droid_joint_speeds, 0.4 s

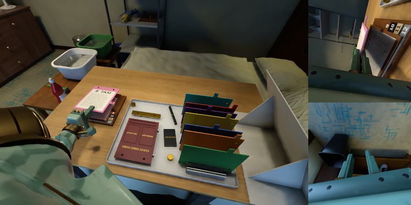R joints -21 19 -15 47 129 28 -72, 23 -442 456, 10 -41 -91, 79 59 -18, 30. L joints -25 -5 49 115 95 -23 26, 289 546 869, 88 46 -14, -12 -6 -99, 2. Torso joints 323. Base. Head 39 46. Camera 134 51 1360, 54 44 -72, 63 -78 0

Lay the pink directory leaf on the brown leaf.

[0.00, 0.00, 0.00, 0.00, 0.00, 0.00, 0.00, 0.73, 0.04, -0.02, 0.01, -0.07, 0.13, -0.03, -0.16, 1.00, 0.000, 0.000, 0.000, 0.000, 0.00, 0.00]
